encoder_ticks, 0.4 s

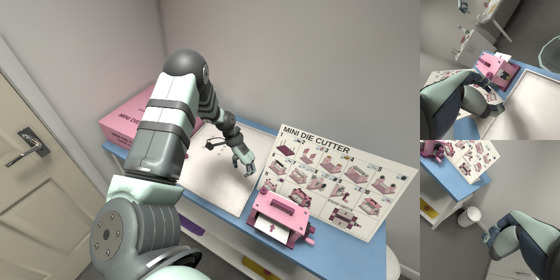R joints 148 23 -52 119 -48 -7 -61, 393 -412 243, -1 0 -100, 94 35 -1, 0, tips 18 37 68, 15 38 104, 5 37 62, -9 34 56. L joints 127 36 -18 93 -37 -37 -97, 444 343 157, 3 0 -100, -22 98 -1, 38, tips 12 -14 104, 20 -65 105, 5 -65 105, -8 -33 56. Torso joints 839. Base. Head 54 46. Camera 102 66 754, 40 57 -72, 81 -58 0
3728,2311,1458,3408,1502,1972,1357,0,18,37,68,15,38,104,5,37,62,-9,34,56,3487,2459,1841,3106,1627,1632,942,38,12,-14,104,20,-65,105,5,-65,105,-8,-33,56,839,0,0,2048,2666,2569

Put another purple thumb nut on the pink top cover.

3728,2311,1458,3407,1502,1972,1357,0,19,37,67,14,39,104,5,37,62,-9,34,56,3556,2534,1762,3144,1649,1709,1002,39,13,-15,104,20,-65,106,5,-65,105,-8,-33,55,839,0,0,2048,2665,2569
